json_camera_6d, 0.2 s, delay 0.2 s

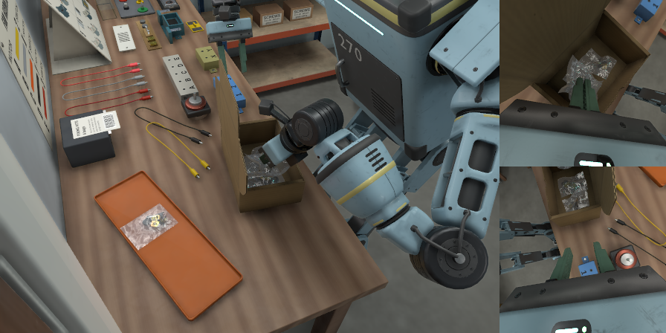R -41 -258 1014, 13 95 27, -97 18 -17, 40. L 39 -21 872, -40 28 87, 72 -49 49, 2. Base. Camera 729, 2 -68 -73
{"right": {"position": [-0.041, -0.258, 1.014], "rotation": [0.214, 0.243, -0.946, -0.969, 0.178, -0.173], "gripper": 0.040}, "left": {"position": [0.039, -0.021, 0.872], "rotation": [-0.570, -0.822, 0.009, 0.719, -0.494, 0.489], "gripper": 0.002}, "base": [0.000, 0.000, 0.000]}

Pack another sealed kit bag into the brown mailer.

{"right": {"position": [-0.041, -0.258, 1.014], "rotation": [0.214, 0.244, -0.946, -0.969, 0.178, -0.173], "gripper": 0.040}, "left": {"position": [0.017, -0.020, 0.952], "rotation": [-0.557, -0.827, 0.075, 0.752, -0.465, 0.467], "gripper": 0.004}, "base": [0.000, 0.000, 0.000]}
